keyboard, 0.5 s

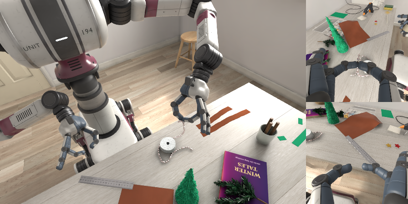R -297 532 323, 52 57 -63, -71 -13 -70, 22, tips 0 -20 129, 23 101 131, 0 19 131, -23 101 131. L 53 442 363, -45 59 -68, -78 11 61, 0, tips 0 11 130, 23 -82 143, 0 -6 132, -23 -83 143. Camera 1351, -7 69 72, 99 11 0

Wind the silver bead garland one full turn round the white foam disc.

R> x1 L> a30 f43 s59 k1 l3 thumb 0 -1 -1 index 0 3 1 middle 0 1 -1 ring 0 3 1
